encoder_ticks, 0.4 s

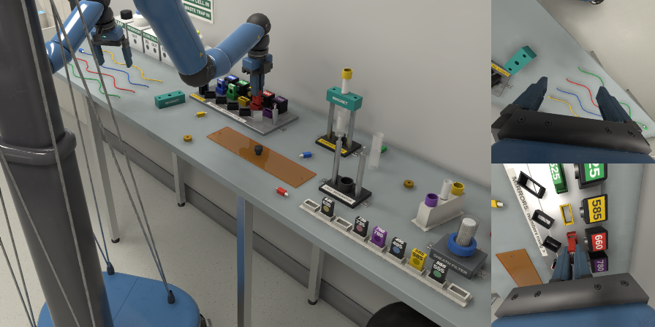R joints 18 22 80 0 -102 104, 543 -371 84, 0 0 -100, 84 -54 0, 11. L joints -13 11 108 0 -110 13, 503 117 152, 15 -4 -99, 0 100 -4, 94. Torso joints 788. Base. Camera -942 -699 824, 80 20 -56, 24 -97 0
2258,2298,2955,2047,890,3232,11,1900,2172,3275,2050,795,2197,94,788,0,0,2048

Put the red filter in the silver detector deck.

2257,2295,2936,2048,912,3227,0,1900,2172,3275,2050,795,2197,94,788,0,0,2048
